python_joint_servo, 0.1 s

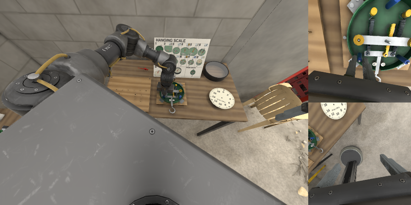R joints -32 146 36 127 -52 28 170, 422 -301 408, 0 0 -100, 0 -100 0, 110. L joints 76 26 -109 94 -65 -15 -2, 480 202 51, 0 0 -100, 36 -93 0, 18. Torso joints 897. Base. Head 34 63. Camera 102 35 724, 37 26 -89, 56 -83 0
right.servo_j([-0.557, 2.540, 0.633, 2.223, -0.916, 0.490, 2.967])
right.gripper.move(0.110)
left.servo_j([1.319, 0.455, -1.905, 1.634, -1.139, -0.254, -0.039])
left.gripper.move(0.018)
torso.move(0.897)
base.move(0.000, 0.000, 0.000)
head.move(0.599, 1.101)

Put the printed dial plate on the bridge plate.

left.servo_j([1.358, 0.470, -1.879, 1.690, -1.190, -0.237, 0.038])
head.move(0.598, 1.100)
